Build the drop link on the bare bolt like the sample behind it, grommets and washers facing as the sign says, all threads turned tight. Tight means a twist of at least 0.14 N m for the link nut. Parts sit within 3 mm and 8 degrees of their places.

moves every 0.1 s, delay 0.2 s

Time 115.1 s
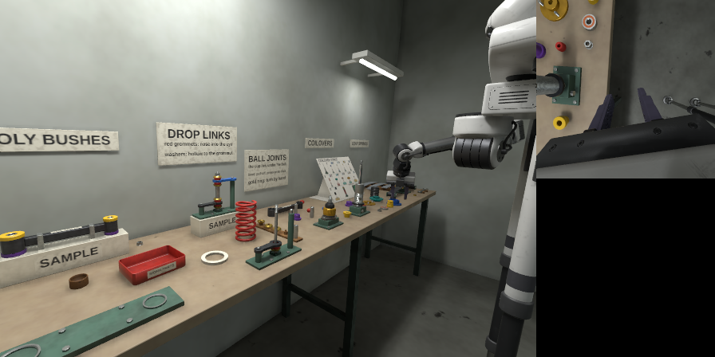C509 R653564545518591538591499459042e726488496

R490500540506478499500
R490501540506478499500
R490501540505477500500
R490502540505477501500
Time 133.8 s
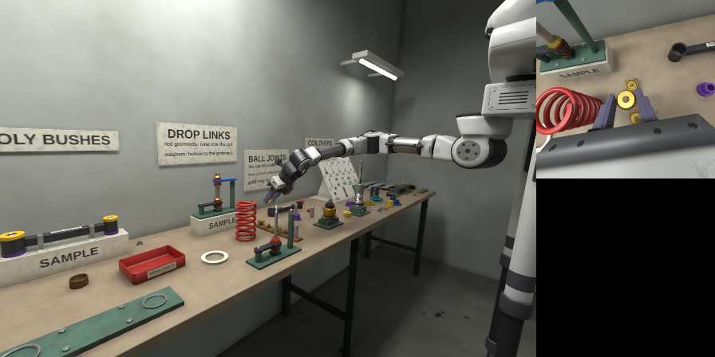C509 R501560502452577542566500575034e609501517

R499467455501498500500
R499479448500498500500
R499490444500498500500
R499498443500498500500
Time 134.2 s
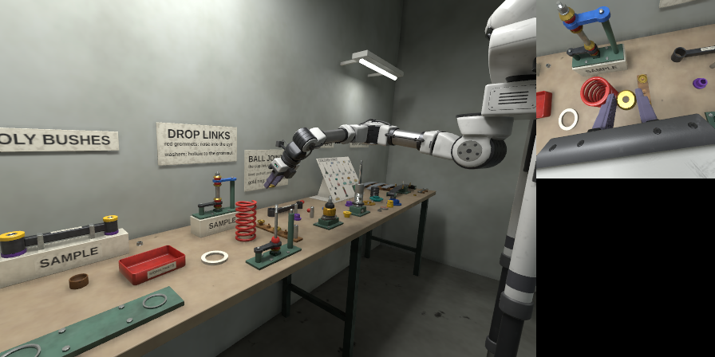C509 R501542482450576541563500577034e604490511

R499502443500498500500
R499507446500498500500
R500510452
R500512468500499500500
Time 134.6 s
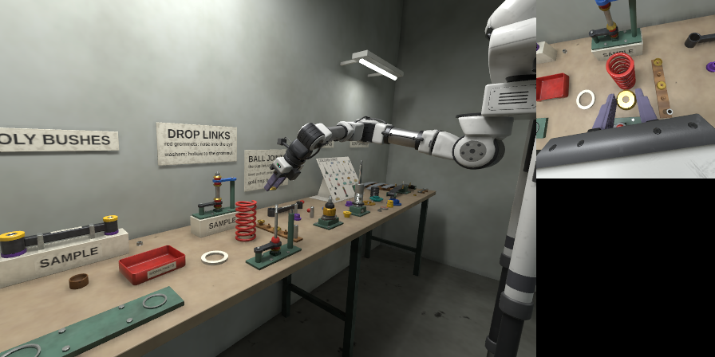C509 R502543458449576540561500579034e593490502

R499512484
R500509494
R500505498
hold
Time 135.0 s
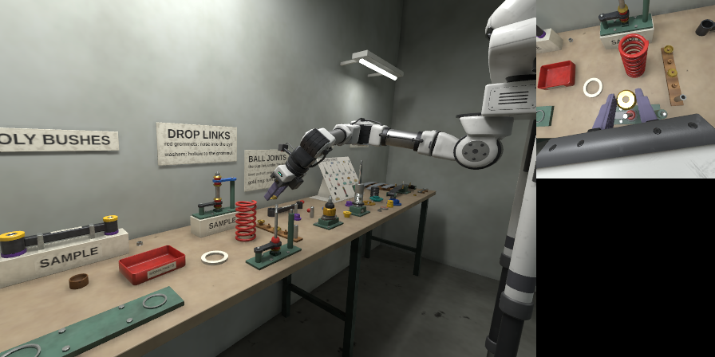C509 R502547449449576539561500580034e588492497

hold
hold
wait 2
R505500493
R509500487
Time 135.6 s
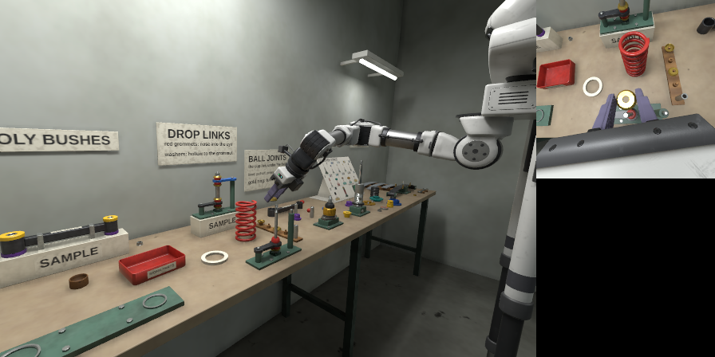C509 R502548449449576539561500580034e588492497

R509500486
R506501490
R503503495
R502505498
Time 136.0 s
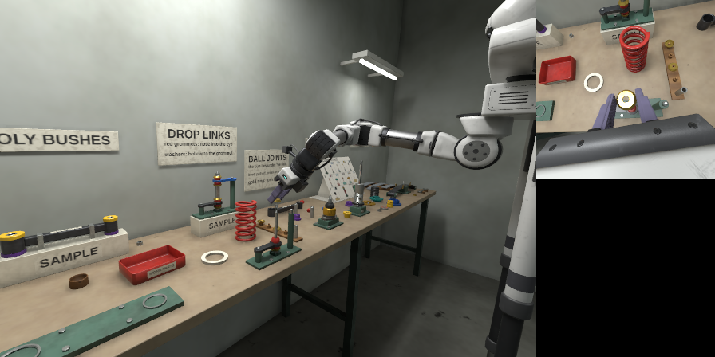C509 R506548444448576539561500580034e587492495

R501507500
R500508500
R500511500
R500517500
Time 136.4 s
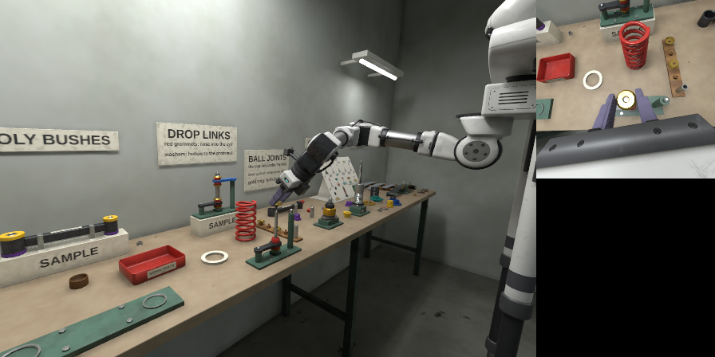C509 R506550444449576539561500580034e587493495

R500529500
R500540500
R500544500
R500543500
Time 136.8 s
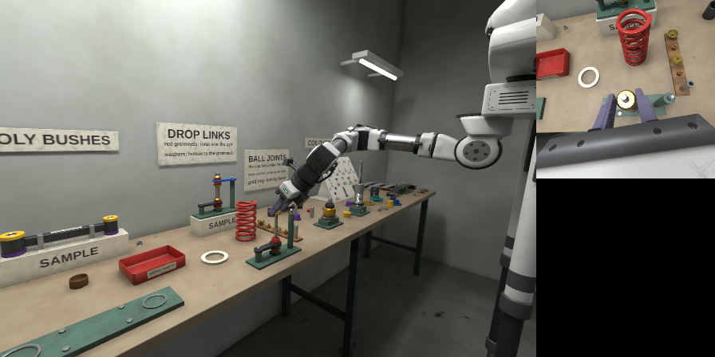C509 R506559444449576539561500580034e586497495

R500535500e496515498
R501526500
R500516500
R500511500
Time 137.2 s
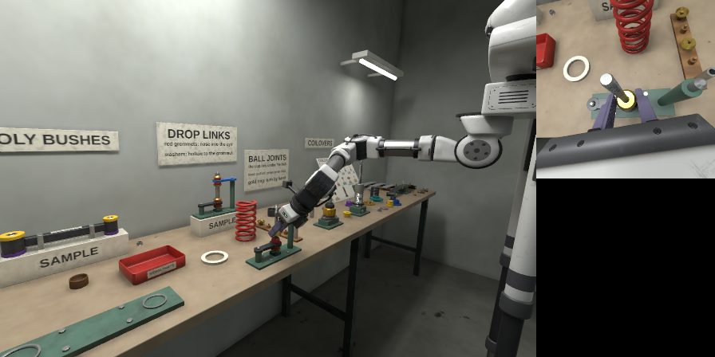C509 R506577444449576539561500580034e584507493

R500505500
hold
hold
hold
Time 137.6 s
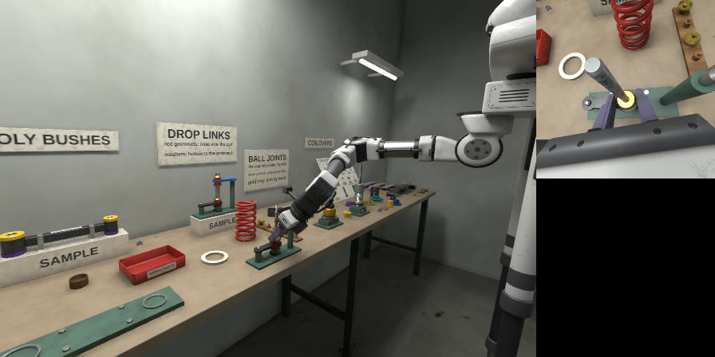C509 R506579444448576540561500580034e584508493

R501503500499500499511
hold
hold
hold
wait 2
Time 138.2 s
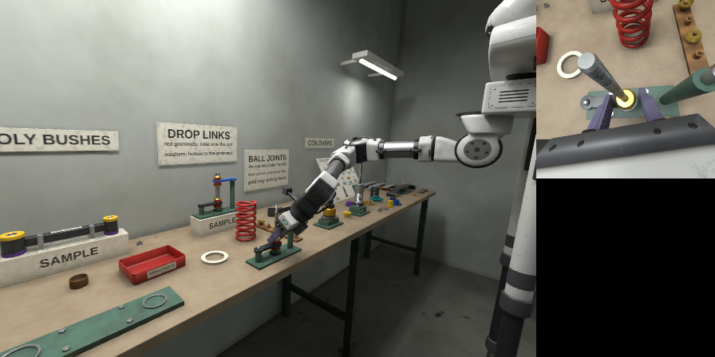C509 R506580444449577539561500580045e584509493

R499493500
R499482500
R500466500
R500453501501500500500
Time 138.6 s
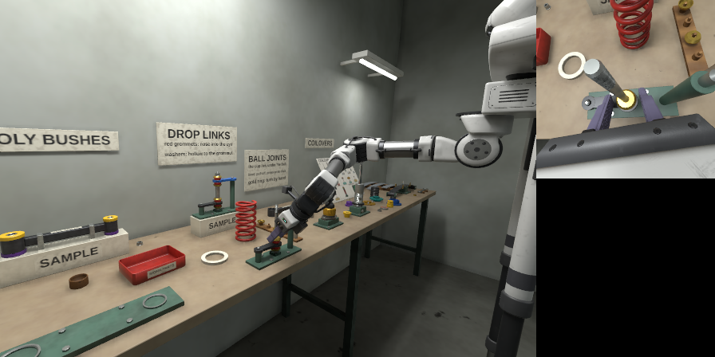C509 R506578444449577539561500580045e584508493

R501445501
R502443502
R507451512500499501487
R517467529
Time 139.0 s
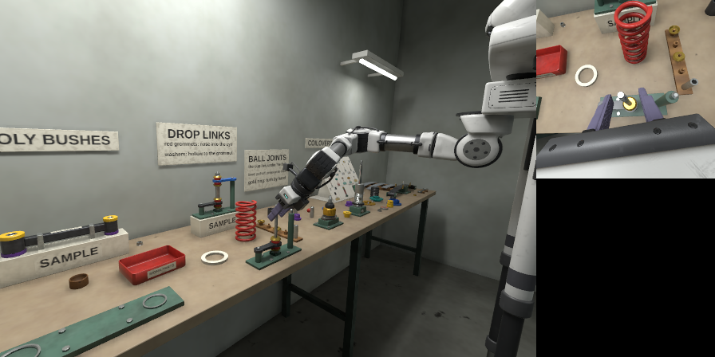C509 R507555444449576539560500580045e586496496

R526482542500498500500
R529493548500497499500e547490537
R530500548e549494534
R530504548500498499500e551498531
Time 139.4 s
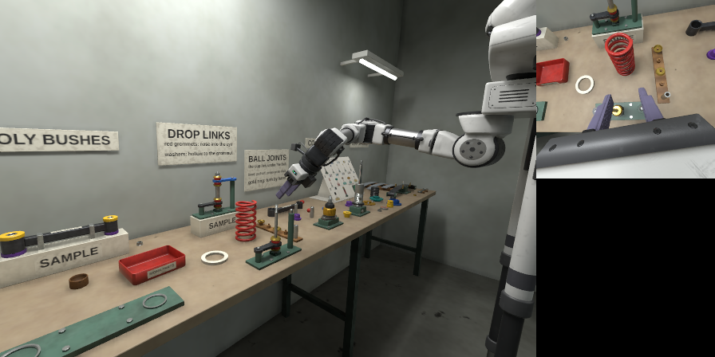C509 R515545460447576537558500582033e601489509

R526515542499498499500e546505526
R519532531
R511545517500499500500
R505549507
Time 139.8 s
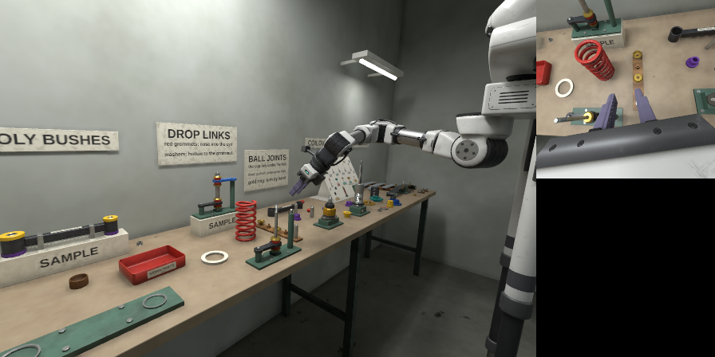C509 R525552478447577536556500583032e619492521

R502542501
R500529499
R500516499
R500508500
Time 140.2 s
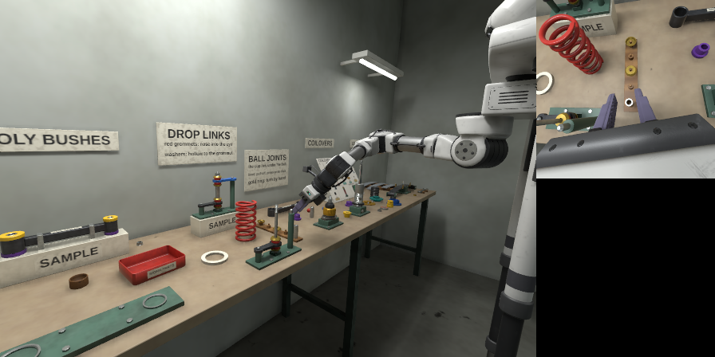C509 R527568479446577536555500583032e619500522

hold
hold
hold
hold
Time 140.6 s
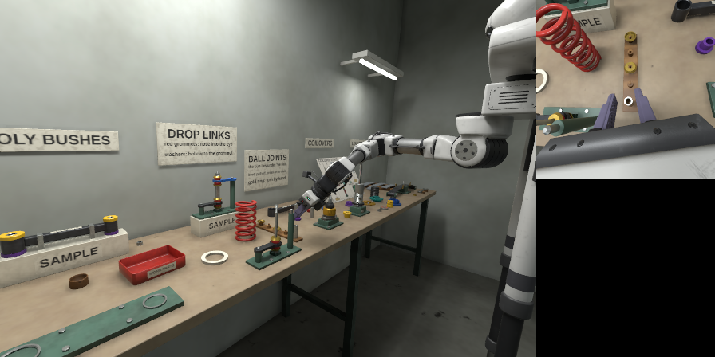C509 R527571479446577536555500583032e619503522

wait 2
R500510500
R499521501e496509499
R499527500
R500526500
R500521499
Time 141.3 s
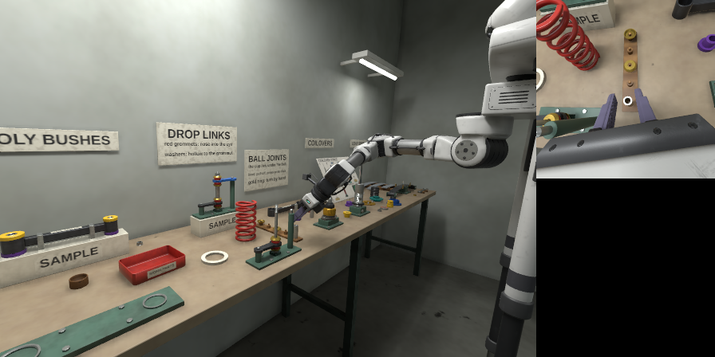C509 R526577480446577536555500583032e617506521

R500514500
R500507500
hold
hold
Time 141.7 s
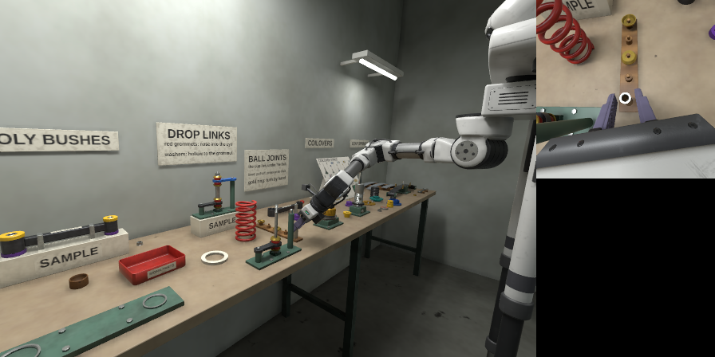C509 R526584479446577536555500583032e617510521

R501500500500500500468
hold
R500500500
hold
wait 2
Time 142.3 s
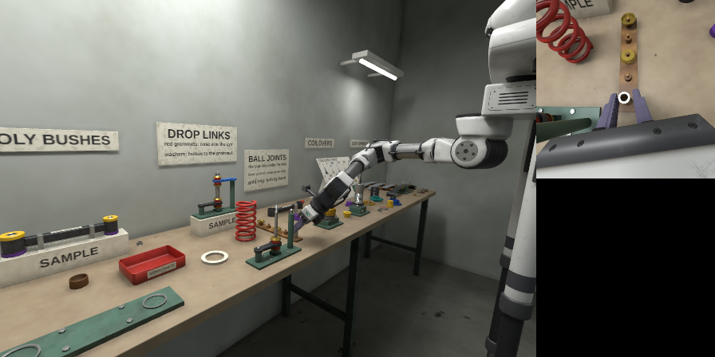C509 R526585480446576536555500583018e617510521

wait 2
R500489500
R500475500
R499459500
R499449499e505467502
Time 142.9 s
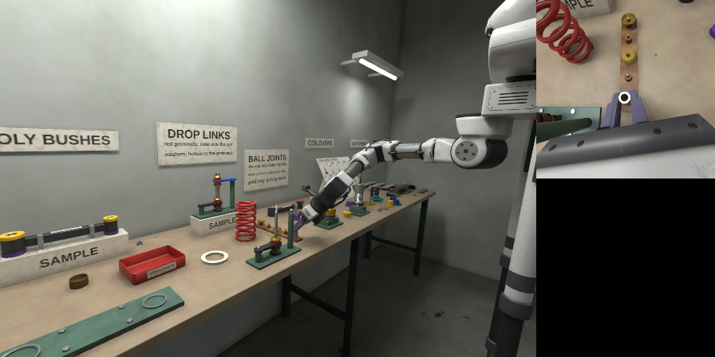C509 R526582480446577536555500583017e618508521

R497443497e504464501
R495443494500499500500e500466497
R492445491500498500500
R488448486500497500500
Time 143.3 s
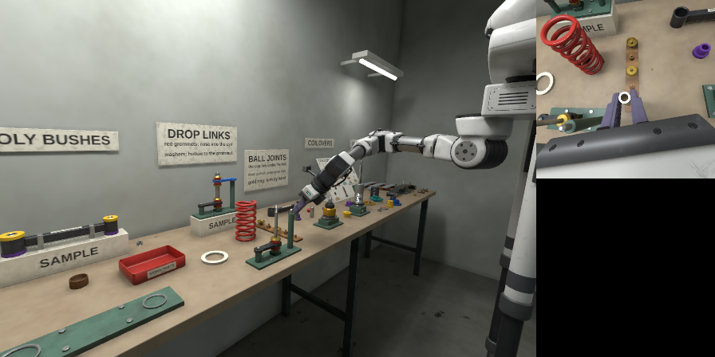C509 R525560479446577535555500584017e619494521

R482454478500496500500
R476462469500495500500
R470477461500493500500
R466491457500492500500
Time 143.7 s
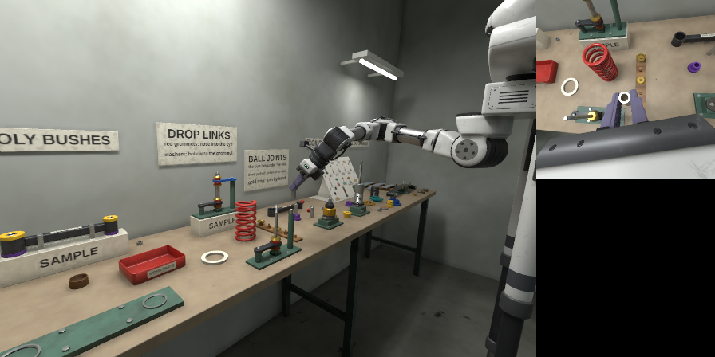C509 R520539471445577532551500586017e613485516

R466502457500492501500
R470507462500493501500
R481510475
R490510487500498500500
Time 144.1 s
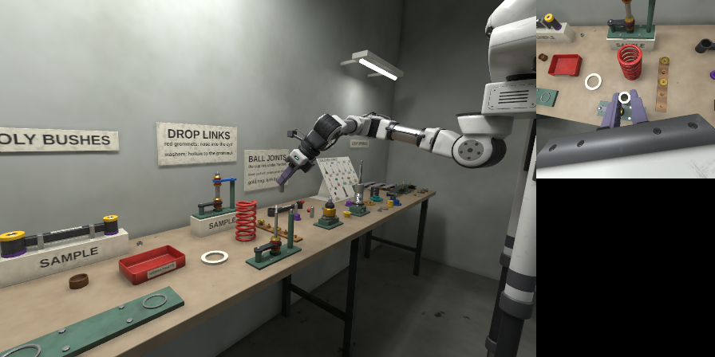C509 R507536453442577526541500591017e598486506

R496507495
R499504498500499500500
hold
hold
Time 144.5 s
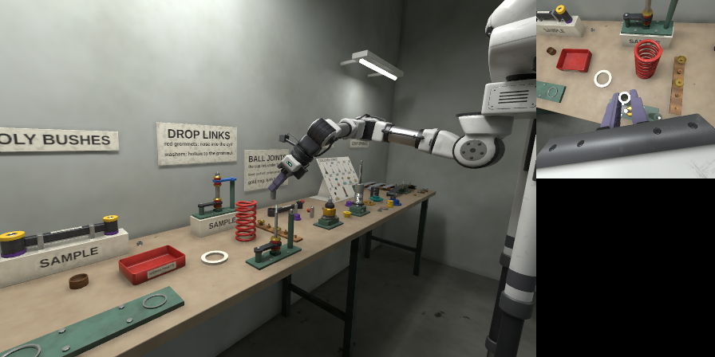C509 R503540447441577525538500592017e595488503

hold
R500500500
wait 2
R504500494
R508501489
R508502489
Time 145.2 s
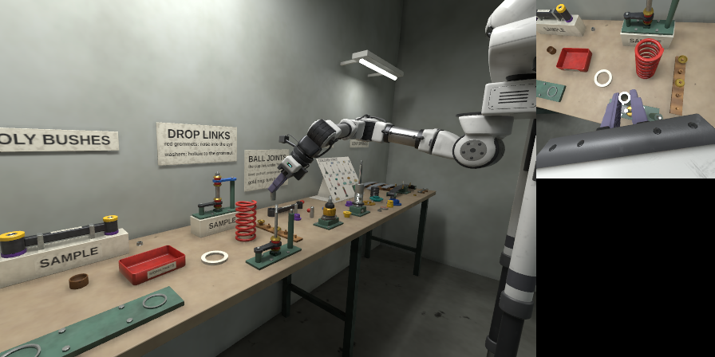C509 R503540447441577524538500592017e595488503

R504503494
R502505498
R501506500
R500508500
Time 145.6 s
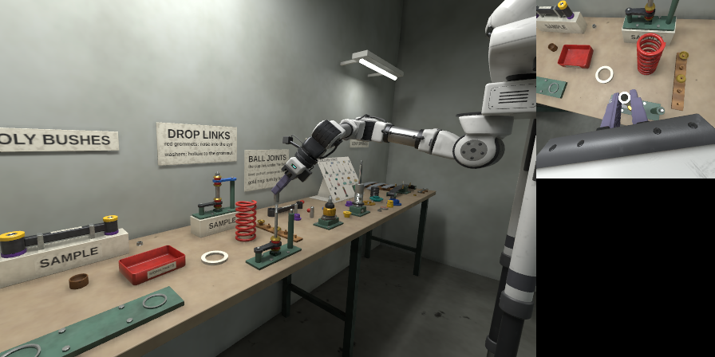C509 R506541443441577524538500592017e594488502

R500511500
R500521500e498509500
R500532500e498513501
R500541500e496521500
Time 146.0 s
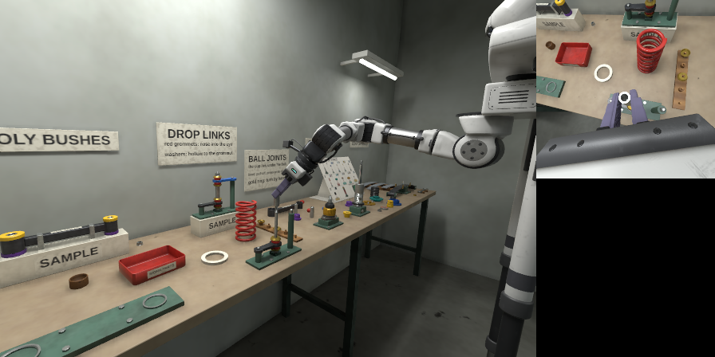C509 R506544443441577524538500592017e593490502

R500545500e495522498
R500540500
R500530500
R500518500
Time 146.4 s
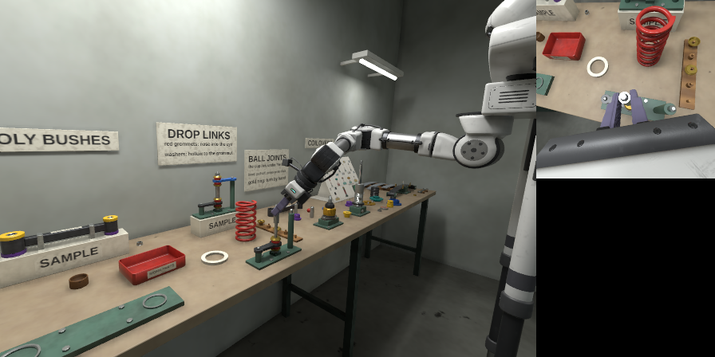C509 R506563443441577525538500592017e591499502

R501512500
R500506500
hold
R500501500
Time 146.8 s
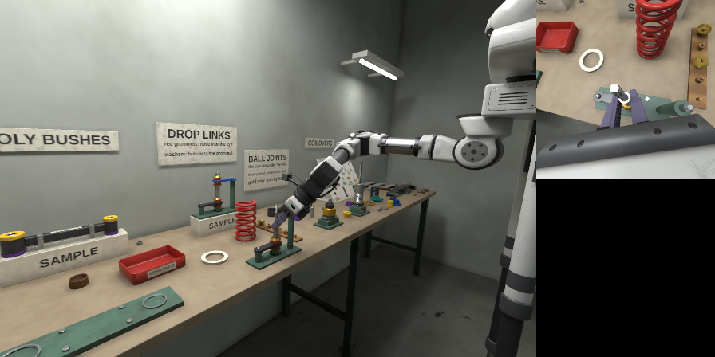C509 R506570443441577525538500592017e591502501

hold
R500501500499500500515
hold
hold
hold
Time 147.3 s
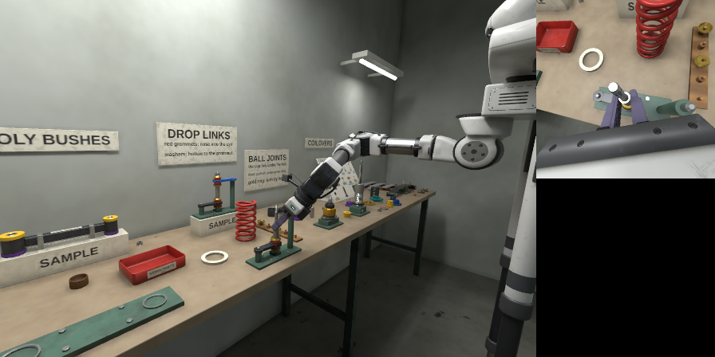C509 R506570443440577524538501592017e591503502

hold
hold
R500498500
R500490500
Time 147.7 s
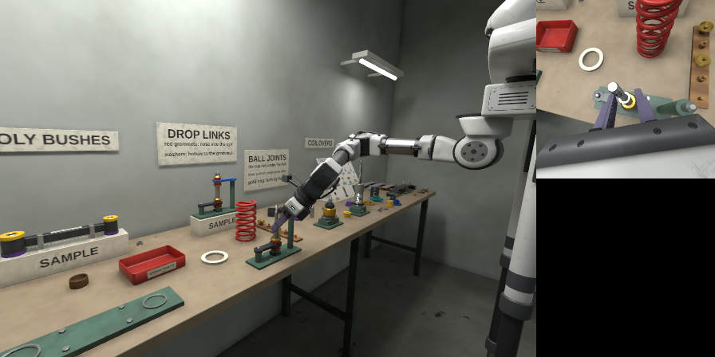C509 R506570443441577524538501592032e591503502

R500478500
R500463502
R500454505
R498451513501501500500
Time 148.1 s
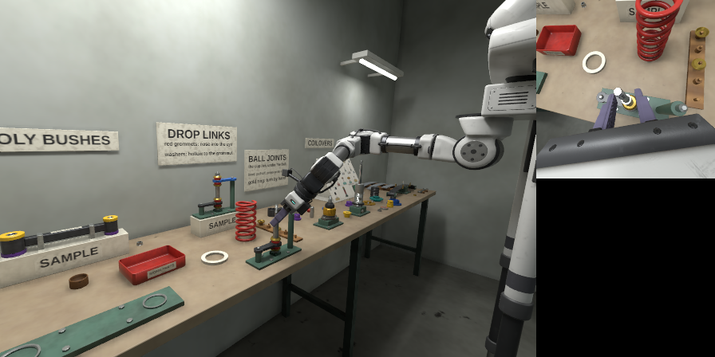C509 R506562444441577524538501592032e592498502

R496455523501502500513
R494463534500503500500e517480511
R493472542500503500500e520483513
R492480548500504500500
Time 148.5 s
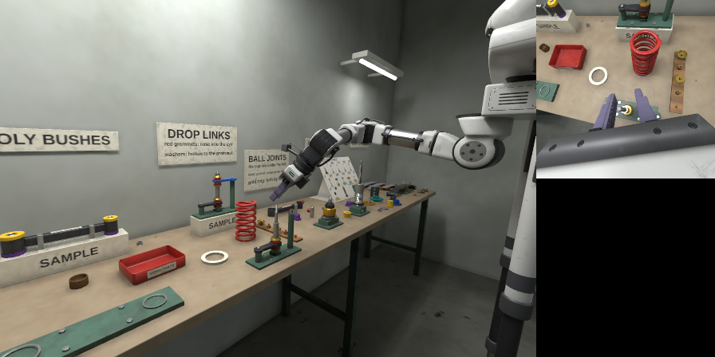C509 R504543452441577526540500591032e598489506

R491487551500504500500
R491493553500504500500
R492498554500505500500
R492503553500505500500
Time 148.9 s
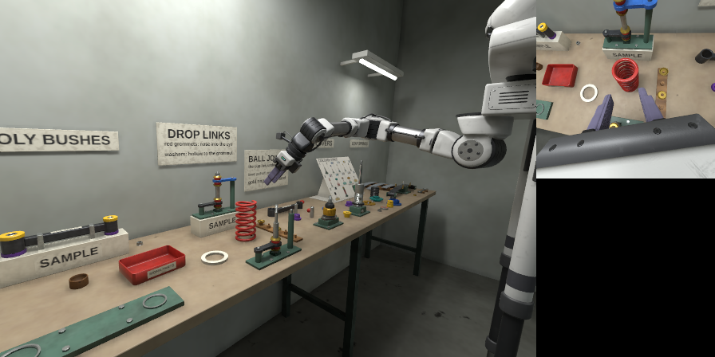C509 R500537473443577529545500589045e605486512

R491508552500504500500
R492514551500504500500
R493521548500504501500
R493529542501503501500
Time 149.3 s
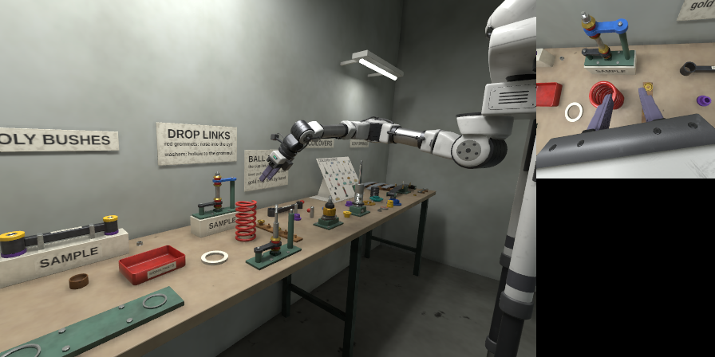C509 R495540495445577532551500586045e609490515

R494538535501503500500
R495544526
R497548518500501500500
R499547510
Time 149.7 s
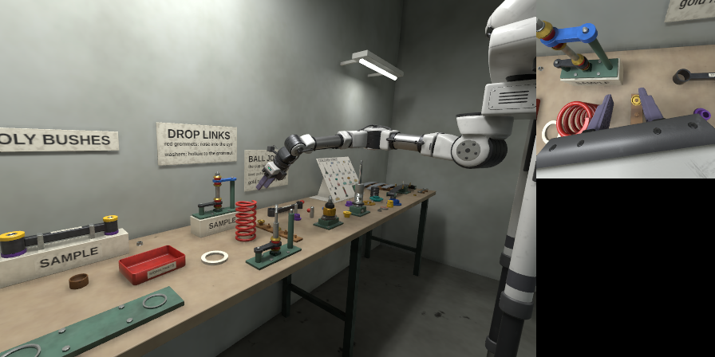C509 R492552510446577535555500584045e610496517

R499543505500501501500
R500531502
R500519500
R500509500
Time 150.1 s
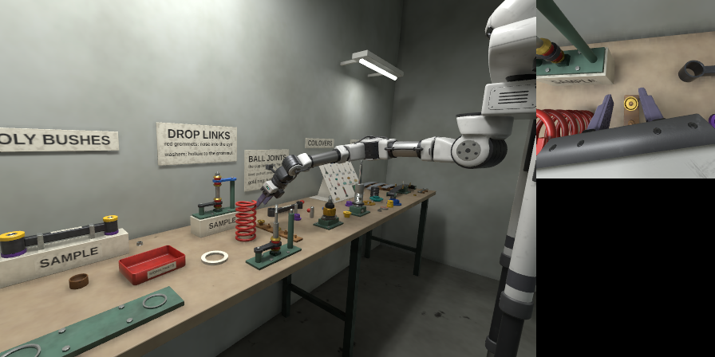C509 R492572514446577535555501583045e609509516

R500504500
hold
hold
hold
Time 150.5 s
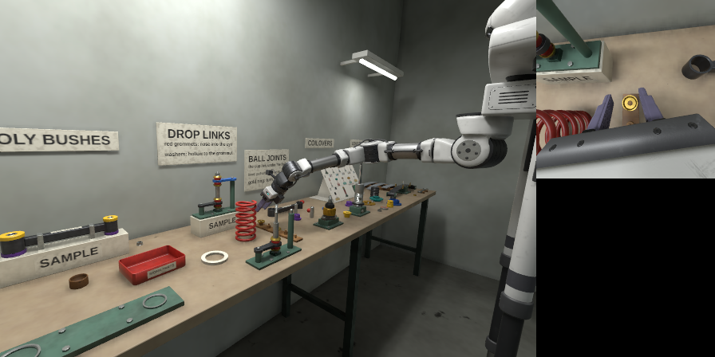C509 R492575514446576535556501583045e609511516

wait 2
R500510500e499501499
R501521500500500499500
R501527500
R500526499
R500521499
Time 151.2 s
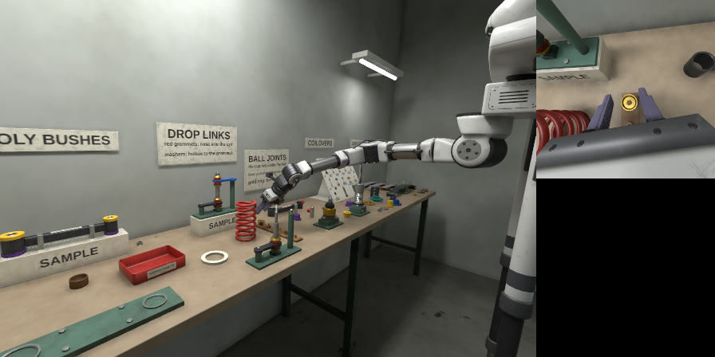C509 R492580514447577535556500583045e608513515

R500514500
R500507501
hold
hold
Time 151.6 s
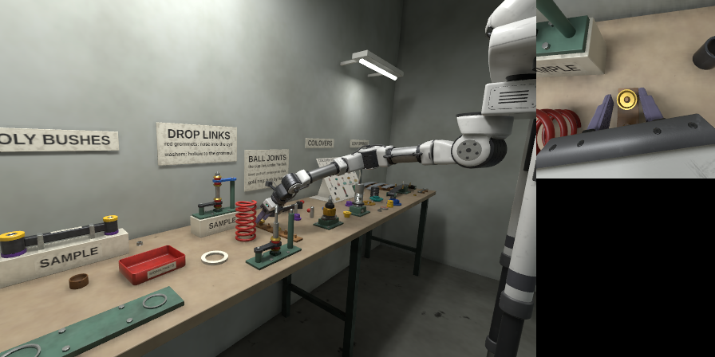C509 R492588514447577536556500583045e607517514

R500499500500500500460
R500499500500500500460
R500500500500500500460
hold
R500500500500500500490
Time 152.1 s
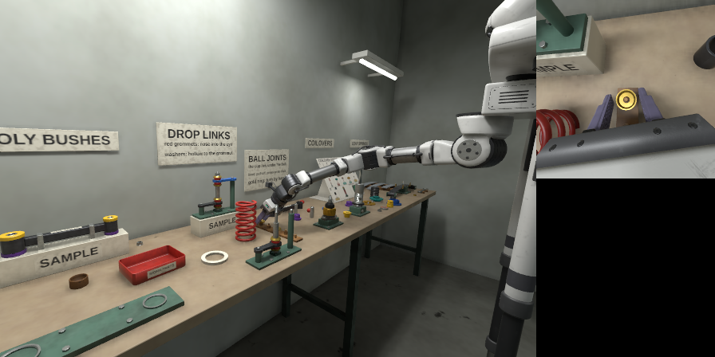C509 R492588514447577536556500583034e607517514

R500500500500500500490
R500500500500500500490
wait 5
R500489500
R500476499
R500460498
R501451496500499500500
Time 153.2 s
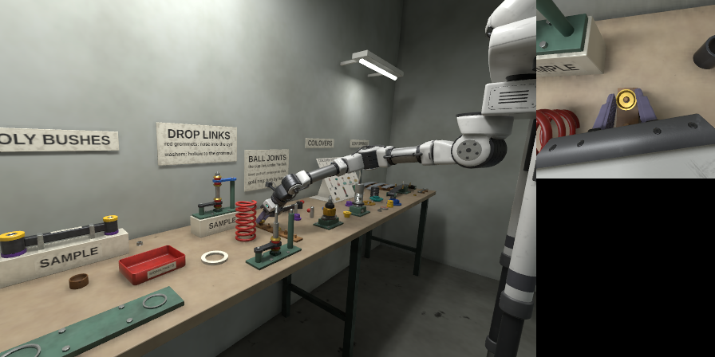C509 R492585514447577535556500583033e608514515

R501446492
R501447488500498500500
R501449481500497500500e501469500
R502452474500496500500e502469499
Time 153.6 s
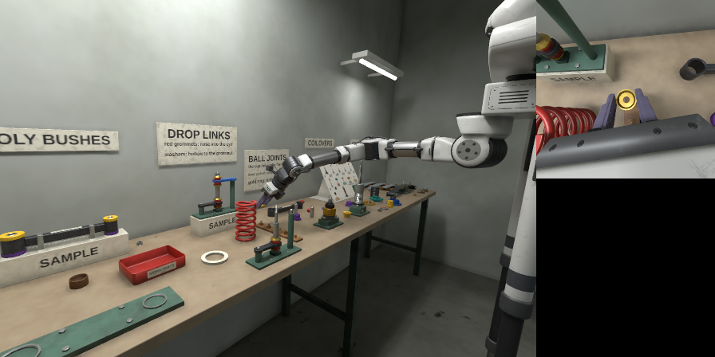C509 R492565511446577535555500584033e610503517

R503458465500495500500
R504467458500494500500
R504477451500493500500
R505486447500492500500
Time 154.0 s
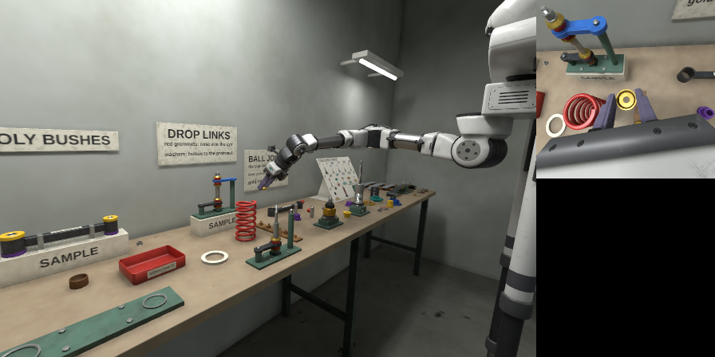C509 R494545499444577531549500587033e610492516

R505494445500492499500
R505498444500492500500
R505501443500492500500
R505504445500492500500
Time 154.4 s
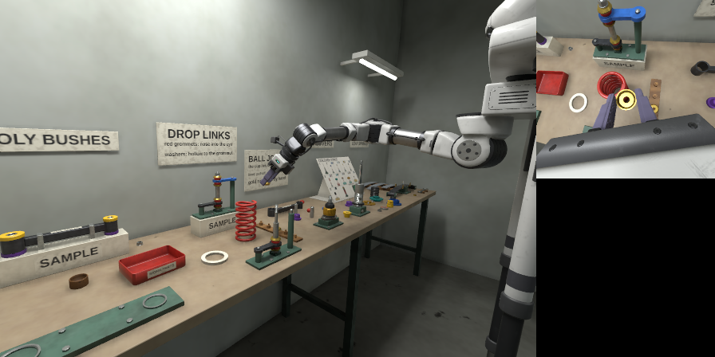C509 R497540477441577525539500592033e606489513

R504507449500493500500
R504510455500493500500
R503512469500495500500
R502512485
